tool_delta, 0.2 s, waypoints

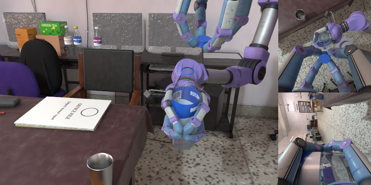R 105 323 497, -18 24 -95, 72 69 4, 11, tips 0 -13 169, 11 -4 169, 0 17 169, -15 -3 169. L 137 98 507, -8 96 26, -12 -27 96, 27, tips 0 25 177, 23 0 177, -1 -22 177, -23 0 177. Camera 1307, 0 39 92, 100 1 0

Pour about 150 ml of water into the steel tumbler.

R513506501494503516489t500513491i491494495m506497498r507492496 L500500499500500500485t500493497i487499494m502513494r510499495
